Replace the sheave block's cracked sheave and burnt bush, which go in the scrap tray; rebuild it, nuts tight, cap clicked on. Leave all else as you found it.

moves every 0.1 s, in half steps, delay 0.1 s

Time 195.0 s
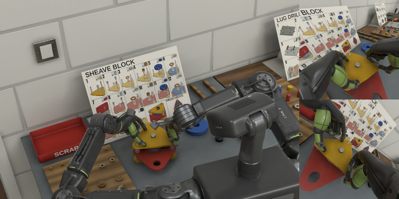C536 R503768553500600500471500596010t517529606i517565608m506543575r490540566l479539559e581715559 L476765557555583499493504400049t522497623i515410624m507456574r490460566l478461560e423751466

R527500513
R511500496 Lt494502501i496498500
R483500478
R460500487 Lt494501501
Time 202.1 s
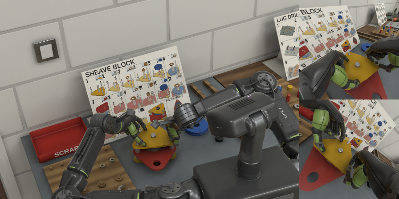C536 R504768554500600500471500596010t517529607i517565608m506543575r490540566l479539559e583715560 L476765556555583498492503400048t522496623i515409623m507456574r490460566l478461560e423751466

R484500476
R460500487
R453500504 Lt495495500
R482502522 Lt495494500i496501500
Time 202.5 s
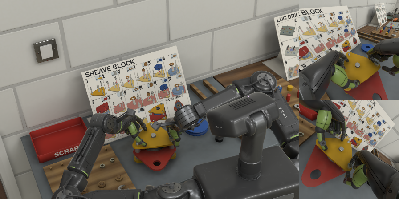C536 R503767551500600500471500596012t517529607i517568609m506543575r490540566l479539559e580714559 L476765557555583499493504400048t522497624i515411624m507456574r490460566l478461560e423750466

R519502536 Lt494494500
R546500526 Lt494495500
R550500506
R519500486 Li496503500
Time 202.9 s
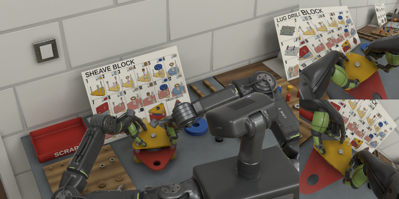C536 R505767555500600500471500596011t518528607i517565608m506543575r490540566l479539559e585715561 L476765556555583499493504400048t522496623i515409624m507456574r490460566l478461560e423751466

R480500470 Lt495494500i496503500
R455500482
R451502503 Lt495494501
R482502524 Lt494493501
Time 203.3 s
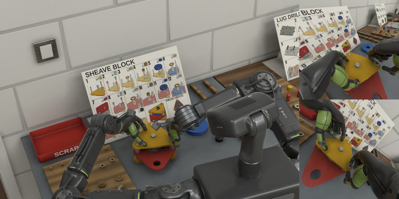C536 R501767551500600500471500596011t517529607i517566608m506543575r490540566l479539559e578714558 L476765557555583500493504400047t523495623i515410624m507456574r490460566l478461560e423751465

R520500538
R546500526 Li496504500
R548500506
R513500496
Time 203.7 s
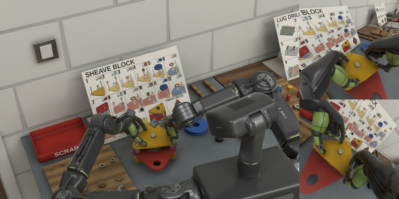C536 R504767555500600500471500596012t518527607i517565608m506543575r490540566l479539559e583715560 L476765556555583499493504400046t523494624i515410624m507456574r490460566l478461560e423751466

R478500490 Lt494494500
R473502494 Lt494494500i497504501
hold
hold
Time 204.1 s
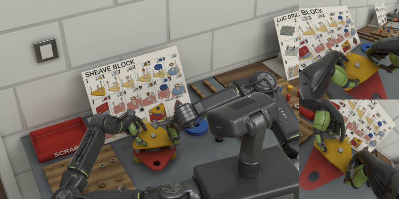C536 R503767553500600500471500596010t517529607i517565608m506543575r490540566l479539559e581714559 L476765557555583499493504400046t523494624i515410624m507456574r490460566l478461560e423751466

hold
Lt494495500
hold
Li497504500
hold
R501500504498496501500
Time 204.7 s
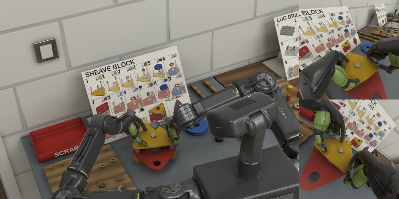C536 R503767553500600500471500596010t517529607i517565608m506543575r490540566l479539559e581714559 L476765557555583500493504400046t523495624i515410624m507456574r490460566l478461560e423750465

R499500504498474501500
R499500504500452500500 Li497505500
R500500506500442500500
R499500504498444501500 Lt494494500
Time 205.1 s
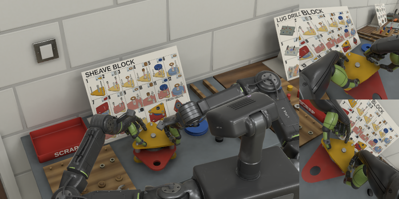C536 R503767553500600500449500586010t517529607i517565608m506543575r490540566l479539559e586716561 L476765557555583500493504400046t523495624i515410624m507456574r490460566l478461560e423750465

R499500504499464502500
R501500504501486502500
hold
hold
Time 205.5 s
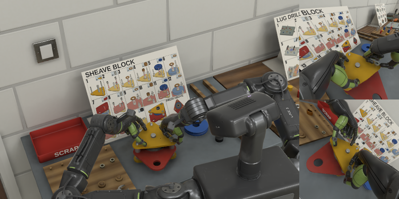C536 R503767553500600500431500573010t517529607i517565608m506543575r490540566l479539559e592719564 L476765557555583500493504400046t523495623i515410624m507456574r490460566l478461560e423750465

R499500504t501505500i501495500 Lt494493500
R499498504
Rt500504500i500495500
R501500502498498499500t500499500i500499500
R501500504498484501500t500500498i500498498m500500499r500500499
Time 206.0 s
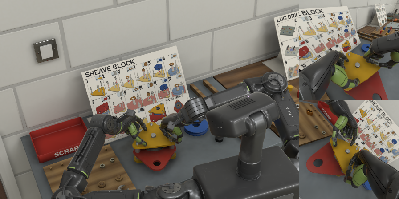C536 R503767553500600500432500573005t518532607i518561608m506543575r490540566l479539559e592719564 L476765557555583500493504400045t523494623i515411624m507456574r490460566l478461560e423751465

R499500504500472500500t500503497i501495497m500500497r500500497l500500498
R501496504500480500500t501505497i501494497 Lt494494500
R501492504i501495498m500500497r500500497l501500497
R499486504t500505499i501494498m500500497r500500497
